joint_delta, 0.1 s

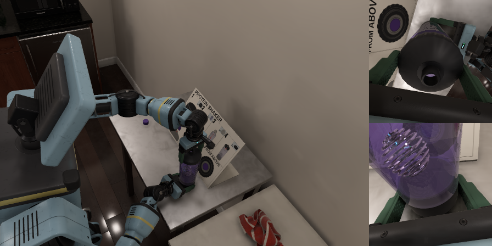R joints 29 6 -49 85 -25 -40 -131, 541 15 16, 88 29 -39, 32 -95 2, 79. L joints 91 3 -75 57 -102 99 158, 545 20 213, -1 0 -100, -96 -27 1, 95. Torso joints 520. Base. Camera 160 -641 1191, 32 62 -72, 92 -37 8

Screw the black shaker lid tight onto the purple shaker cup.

R500500500500500499499490 L495501498501498495500490 B500500500
